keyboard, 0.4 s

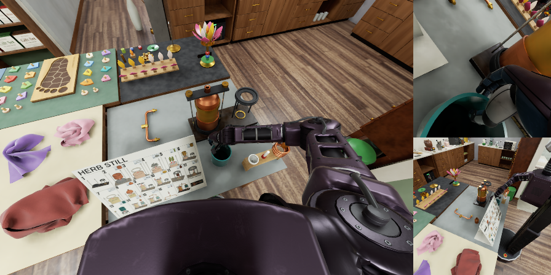R 41 649 300, 9 98 -15, -56 18 81, 29, tips 12 19 104, 20 60 105, 5 59 105, -8 34 54, -18 34 48. Base. Camera 716, 0 88 47, 100 0 0

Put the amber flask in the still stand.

> a2 r35 z26 thumb 0 -16 0 index 0 15 0 middle 0 16 0 little 0 0 1
